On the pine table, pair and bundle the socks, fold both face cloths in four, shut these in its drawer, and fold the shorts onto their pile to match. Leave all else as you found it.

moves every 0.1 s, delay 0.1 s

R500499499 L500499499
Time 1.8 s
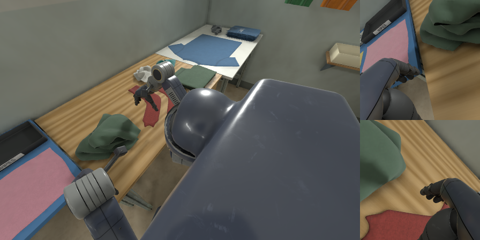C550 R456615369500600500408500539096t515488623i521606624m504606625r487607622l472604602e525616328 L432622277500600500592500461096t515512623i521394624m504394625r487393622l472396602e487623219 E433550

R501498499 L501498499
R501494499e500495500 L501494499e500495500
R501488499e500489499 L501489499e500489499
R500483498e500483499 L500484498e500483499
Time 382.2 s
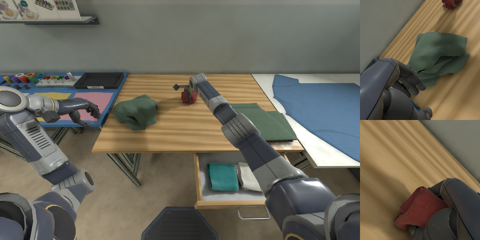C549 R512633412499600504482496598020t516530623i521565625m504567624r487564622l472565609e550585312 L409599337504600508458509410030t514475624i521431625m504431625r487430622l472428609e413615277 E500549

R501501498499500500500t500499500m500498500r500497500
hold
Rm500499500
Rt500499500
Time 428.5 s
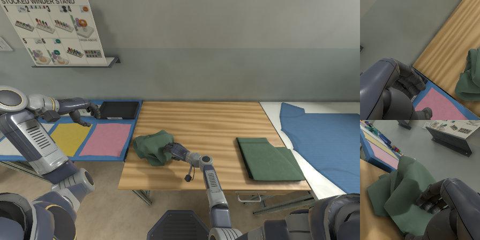C549 R484677337448580531432439541048t515516624i521579626m504579625r488579622l473582610e535631241 L409599337504600508458509410030t514475624i521431625m504431625r487430622l472428609e413615277 E500549

R500501499499500498500t500503501i500494500m500495500r500495500l500497500
R500500499499500498500t500503501i500494500m500495500r500494500l500497500
R500500499499500498500t500503500i500493500m500495500r500494500l500497500
R500500500499500498500t500505500i500493500m500494500r500494500l500497500
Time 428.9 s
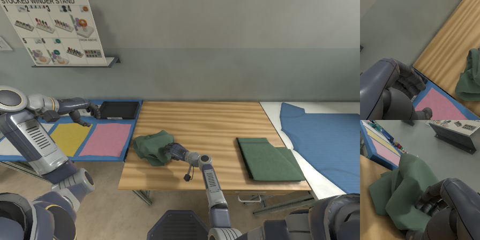C549 R484678337451582529429443542036t515521625i521571626m504573626r488572622l473578609e535631241 L409599337504600508458509410030t514475624i521431625m504431625r487430622l472428609e413615277 E500549

R500500500499500498500t500505500i500493500m500494500r500494500l500497500
R500500499498500498500t500505500i500493500m500494500r500494500l500496500
R500500499498500498500t500505500i500493500m500494500r500494500e491497501
R500500499499500498500t500506500i500493500m500494500r500494500l500496500e489497502
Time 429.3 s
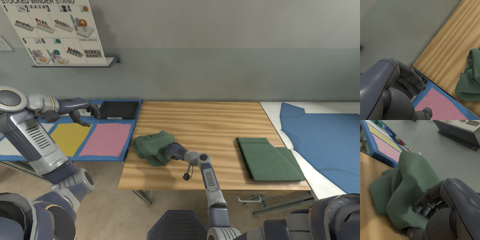C549 R484678337454584527428446543025t515525625i521563626m504567626r488565622l473574609e534631241 L409599337504600508458509410030t514475624i521431625m504431625r487430622l472428609e413615277 E500549

R500500499499500497500t500506499i500493499m500494499r500494500l500496500e493498501
R501500499498500497500t500506499i500493499m500494499r500494500l500496500
R501501499498500498500t500505500i500493500m500494500r500494500l500495500
R500501499499500498500m500495500r500494499l500495500
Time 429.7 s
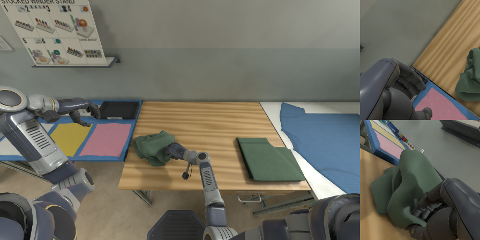C549 R484678337457587526426450544011t515532624i521555626m504561625r488558622l473569610e531630241 L409599337504600508458509410030t514475624i521431625m504431625r487430622l472428609e413615277 E500549

R500500499499500498500t500504500i500493499m500495500r500494499l500495500
R500500499499500497500t500506500i500494498m500494500r500494500l500494500
R500501500499500497500t500507500m500494500r500495500l500494500
R500501500499500498500m500494500r500495500l500494500
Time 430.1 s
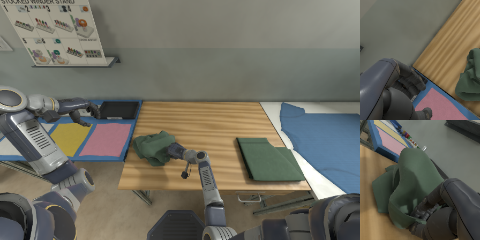C549 R483679337461589524424454545004t515534625i522551626m504554626r487551622l472562610e531630241 L409599337504600508458509410030t514475624i521431625m504431625r487430622l472428609e413615277 E500549

R501500499499500499500t500503499i499498500m500494500l500494500
R501500499499500499500t500512496i499495498m500497498l500491500
Rt502526491i498487495m501494496l500491500
R500500499t504539483i498482492m501491494
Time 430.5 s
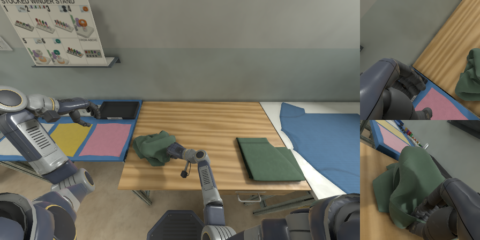C549 R483679338463590523423456546002t515533626i521549625m503551626r487547622l472553610e530630242 L409599337504600508458509410030t514475624i521431625m504431625r487430622l472428609e413615277 E500549

Rt505543479i497480490m501489494
hold
hold
R501495499
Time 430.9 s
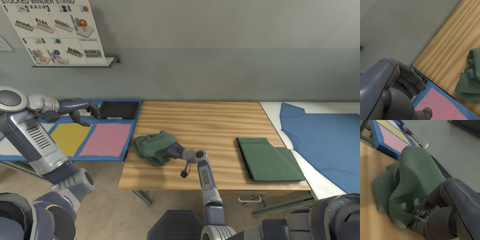C549 R483679337463590523423456546001t515536626i522551626m502551626r487548622l472549610e530630242 L409599337504600508458509410030t514475624i521431625m504431625r487430622l472428609e413615277 E500549

R502490499
R502485498
R503479498
R503477497
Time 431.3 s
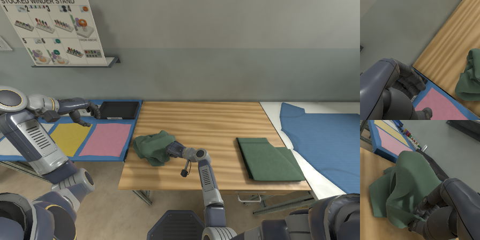C549 R484674337463590523423456546000t515536626i522551626m502551626r487548622l472549610e531630241 L409599337504600508458509410030t514475624i521431625m504431625r487430622l472428609e413615277 E500549

R503477498
R502482498
R502488498
hold
